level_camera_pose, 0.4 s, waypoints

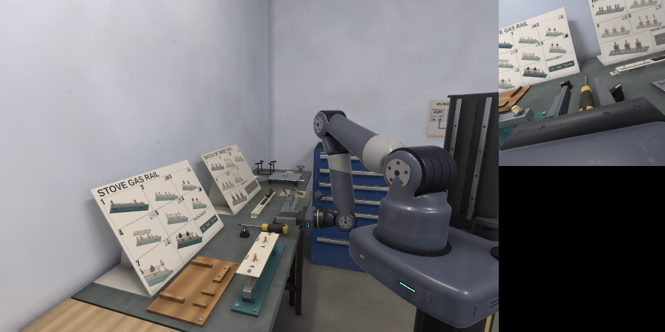R 111 375 876, -94 7 34, 34 -4 94, 47. Base. Camera 438, 0 20 98, 100 2 0
R528594469406507534534496594047 B500500500

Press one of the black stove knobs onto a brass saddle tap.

R528591471406530514505470595024
